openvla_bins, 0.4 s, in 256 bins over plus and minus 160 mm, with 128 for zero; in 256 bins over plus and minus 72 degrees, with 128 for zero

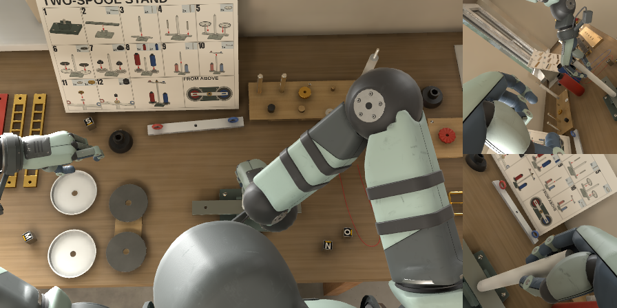R 33 68 1036, 1 36 93, -27 -90 35, 11, tips 13 28 104, 20 52 105, 5 51 105, -8 36 47. L -248 18 914, 42 22 88, -88 35 33, 28, tips 13 -11 90, 13 -67 91, 5 -36 62, -8 -34 55. Base. Camera 1935, -1 -35 -94

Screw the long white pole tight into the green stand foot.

128 128 128 129 134 146 38 126 114 133 129 135 130 128 135 131 128 128 128 128 128 128 128 128 128 87 128 128 128 128 128 128 128 128 128 128 128 128 128 128 128
